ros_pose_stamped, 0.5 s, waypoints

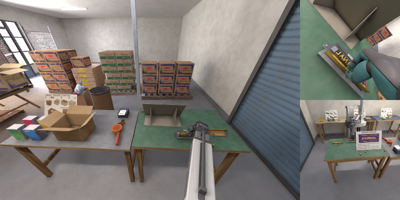R 544 -369 53, -5 -7 -100, 98 -18 -4, 0, tips 15 41 122, 20 56 121, 4 54 123, -13 53 119, -28 53 107. Base. Camera 40 145 786, 83 -23 -51, -27 -96 0
pose: {position: {x: 0.5436, y: -0.3689, z: 0.0529}, orientation: {x: 0.768, y: 0.639, z: -0.040, w: 0.011}}
gripper: {position: 0.0000}
thumb: {thumb_x: 0.0148, thumb_y: 0.0409, thumb_z: 0.1216}
index: {index_x: 0.0201, index_y: 0.0557, index_z: 0.1212}
middle: {middle_x: 0.0043, middle_y: 0.0540, middle_z: 0.1228}
ring: {ring_x: -0.0125, ring_y: 0.0526, ring_z: 0.1185}
little: {little_x: -0.0280, little_y: 0.0528, little_z: 0.1068}
base: {forward: 0.0000, left: 0.0000, turn_left: 0.000}

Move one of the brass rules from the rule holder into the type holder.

pose: {position: {x: 0.5485, y: -0.3704, z: 0.0463}, orientation: {x: 0.776, y: 0.628, z: -0.054, w: 0.020}}
thumb: {thumb_x: 0.0167, thumb_y: 0.0589, thumb_z: 0.1136}
index: {index_x: 0.0199, index_y: 0.0451, index_z: 0.1171}
middle: {middle_x: 0.0047, middle_y: 0.0470, middle_z: 0.1192}
ring: {ring_x: -0.0125, ring_y: 0.0523, ring_z: 0.1184}
little: {little_x: -0.0279, little_y: 0.0530, little_z: 0.1070}
base: {forward: 0.0001, left: 0.0002, turn_left: 0.000}
